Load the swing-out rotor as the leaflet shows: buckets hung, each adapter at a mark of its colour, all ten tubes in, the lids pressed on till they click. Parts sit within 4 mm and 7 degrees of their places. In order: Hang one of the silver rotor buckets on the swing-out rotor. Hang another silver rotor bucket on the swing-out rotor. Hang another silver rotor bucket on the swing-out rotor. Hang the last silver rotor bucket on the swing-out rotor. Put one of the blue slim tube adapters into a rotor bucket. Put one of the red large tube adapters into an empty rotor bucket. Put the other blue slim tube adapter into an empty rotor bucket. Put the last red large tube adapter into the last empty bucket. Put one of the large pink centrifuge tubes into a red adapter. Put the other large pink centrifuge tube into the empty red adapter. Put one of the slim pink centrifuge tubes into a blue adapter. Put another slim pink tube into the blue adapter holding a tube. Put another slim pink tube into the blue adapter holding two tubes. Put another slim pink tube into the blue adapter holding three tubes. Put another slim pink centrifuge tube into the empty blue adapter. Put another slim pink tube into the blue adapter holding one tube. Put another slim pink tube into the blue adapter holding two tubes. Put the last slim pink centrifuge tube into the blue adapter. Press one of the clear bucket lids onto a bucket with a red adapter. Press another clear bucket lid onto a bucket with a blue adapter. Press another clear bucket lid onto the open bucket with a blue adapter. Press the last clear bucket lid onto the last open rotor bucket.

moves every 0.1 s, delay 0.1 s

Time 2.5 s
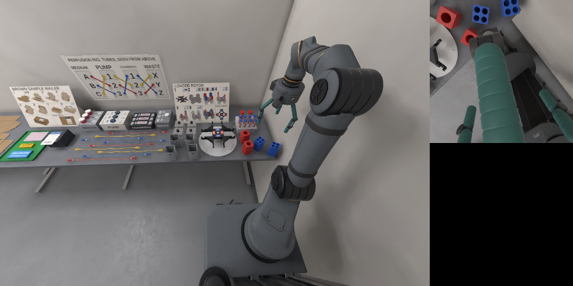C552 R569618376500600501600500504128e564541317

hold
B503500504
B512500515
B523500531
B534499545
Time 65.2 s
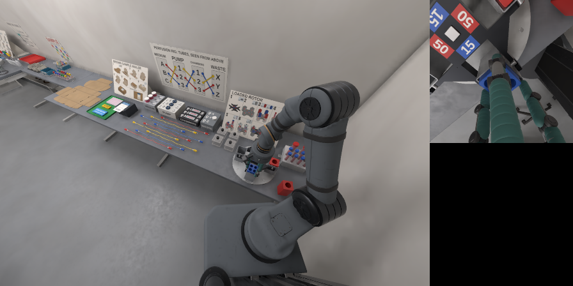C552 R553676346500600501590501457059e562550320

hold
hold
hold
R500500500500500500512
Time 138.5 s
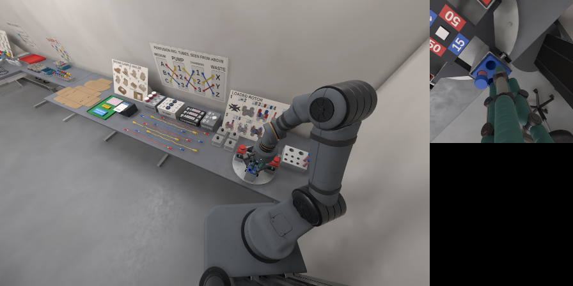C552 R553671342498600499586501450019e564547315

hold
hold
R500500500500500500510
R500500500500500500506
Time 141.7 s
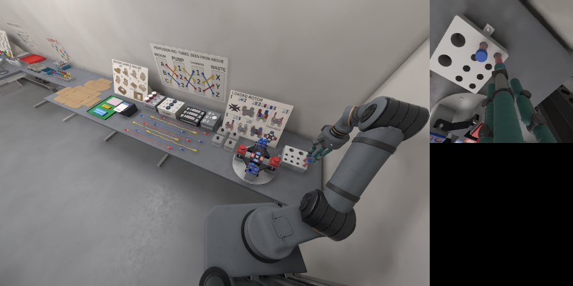C552 R635667359500600501583501444029e608561318

R503515501
R502517501
R501515501501500500485
R500510500
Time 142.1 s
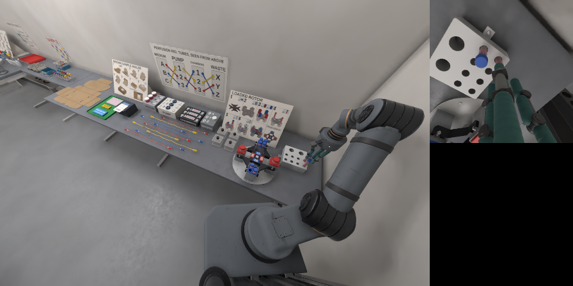C552 R636672359500600500583500444029e609563320

R500505499
hold
hold
hold
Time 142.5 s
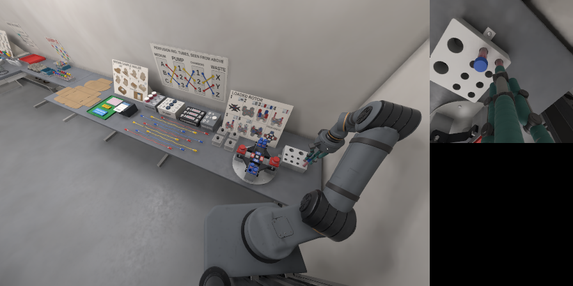C552 R636675359500600501583500444020e610564320

hold
R500490500
R500477500
R500464500
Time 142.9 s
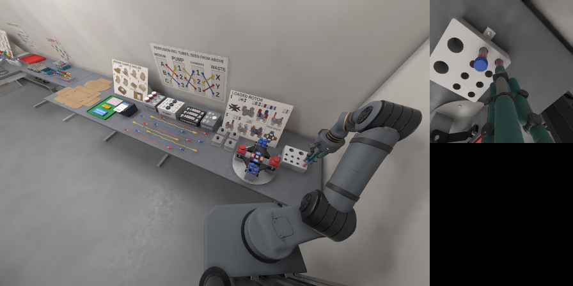C552 R636672359500600502583501444020e608562318

R499457500
R495455499499500500500
R489456498
R478460497
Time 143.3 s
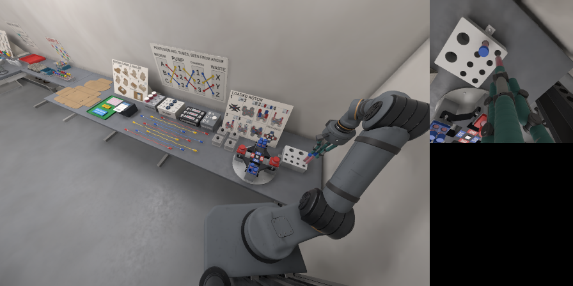C552 R635656359501600502583501444020e604556315

R466467495
R455477493
R448486492e474486482
R445491492
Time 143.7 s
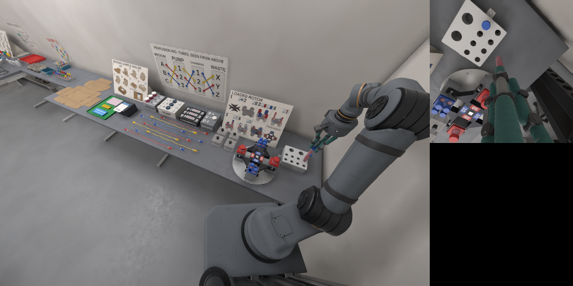C552 R622642357501600502583500444020e594547308

R445493491
R444494492500500501500
R444495493
R445494492
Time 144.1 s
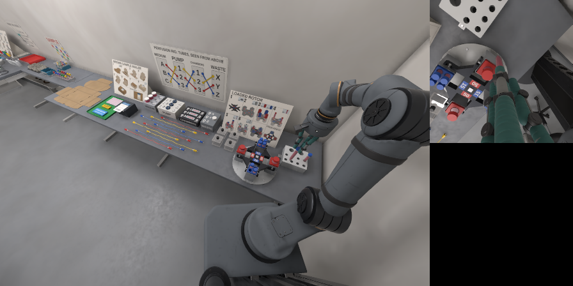C552 R598638353501600502583500444020e582542300

R445494492
R445494492
R445494492499500500500
R450497493
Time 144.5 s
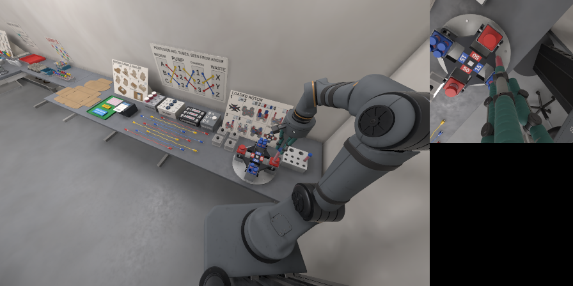C552 R575635350501600502583500444020e574540294

R459502495
R474510497
R487515498
R495512499
